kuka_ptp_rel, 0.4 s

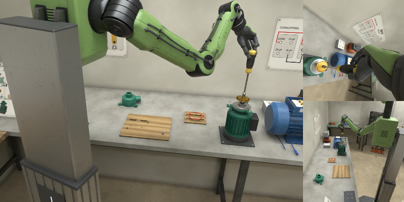R joints 44 33 84 -97 -15, 586 -492 418, -21 -48 -85, 96 -24 -10, 28, tips 15 25 124, 24 68 125, 6 67 125, -10 40 65. Torso joints 916. Base. Camera -617 -619 767, 79 40 -46, 46 -89 2

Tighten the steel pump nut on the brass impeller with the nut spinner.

PTP_REL {A1 6.39, A2 0.41, A3 -9.62, A4 -5.24, A5 24.53}
GRIP(10.9)
SET_thumb({thumb_x 0.6, thumb_y 8.1, thumb_z -2.8})
SET_index({index_x -0.2, index_y -5.3, index_z -1.6})
SET_middle({middle_x -0.8, middle_y -4.7, middle_z -2.2})
SET_ring({ring_x 0.0, ring_y 0.0, ring_z -2.8})
